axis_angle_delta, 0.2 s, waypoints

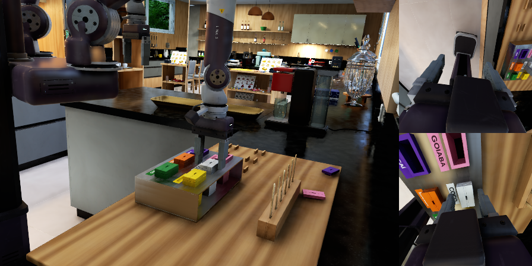R 259 -411 111, -1 1 -100, 27 -96 -1, 56. L 348 39 337, 0 0 -100, 0 -100 0, 94. Base. Camera -346 -918 404, 71 65 -27, 68 -73 6

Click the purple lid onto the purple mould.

right position: 0.1 0.0 1.5; rotation: 0.44 -0.89 -0.12 0.1
left position: 0.0 0.0 0.0; rotation: 0.16 -0.99 0.02 0.1
base: 0.0 0.0 0.0
